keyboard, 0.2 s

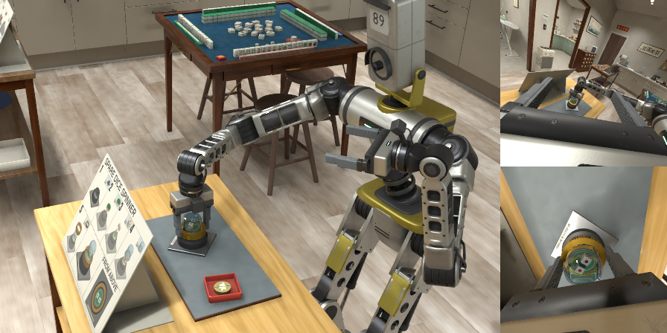R -131 1094 1572, 1 100 0, 87 -1 49, 74. L 221 689 1326, -88 7 48, 47 -13 87, 110. Base. Camera 1155, 1 49 87, 100 -3 0

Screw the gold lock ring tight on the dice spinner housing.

R> e21 x7
